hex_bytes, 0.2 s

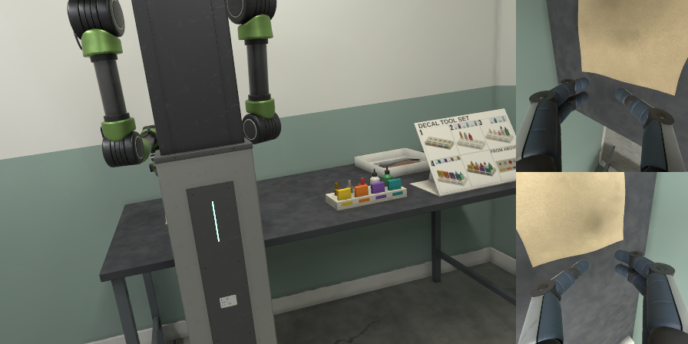R -237 408 1582, -11 87 49, -19 -50 84, 37, tips 0 -28 145, 12 26 147, -12 26 147. L -437 408 1535, -11 87 48, 19 49 -85, 38, tips 0 28 145, 12 -27 147, -12 -27 147. Base. Camera 1331, -3 25 97, 99 12 0

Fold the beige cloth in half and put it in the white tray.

7F67D690E98C8147F0B4A80080080080080080080080080080A8438FE6727DF7F6B33800800800800800800800800800800800800
